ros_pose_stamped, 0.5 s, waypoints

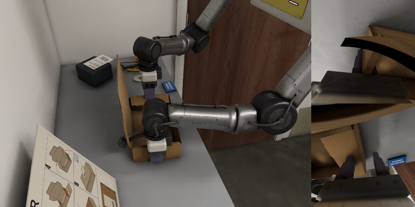R 499 -102 89, 0 0 -100, -23 -97 0, 50. L 560 147 17, 0 1 -100, -22 -97 -1, 9. Base. Camera 743 689 686, -25 -74 -62, -94 33 -1
right_pose: {position: {x: 0.4986, y: -0.1020, z: 0.0892}, orientation: {x: -0.994, y: 0.114, z: -0.001, w: 0.001}}
right_gripper: {position: 0.0502}
left_pose: {position: {x: 0.5602, y: 0.1474, z: 0.0165}, orientation: {x: -0.994, y: 0.112, z: -0.001, w: 0.005}}
left_gripper: {position: 0.0087}
base: {forward: 0.0000, left: 0.0000, turn_left: 0.000}

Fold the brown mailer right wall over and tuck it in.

right_pose: {position: {x: 0.5005, y: -0.0913, z: 0.0449}, orientation: {x: -0.994, y: 0.114, z: 0.000, w: 0.000}}
right_gripper: {position: 0.0443}
left_pose: {position: {x: 0.5584, y: 0.1459, z: 0.0135}, orientation: {x: -0.994, y: 0.113, z: -0.001, w: 0.006}}
left_gripper: {position: 0.0004}
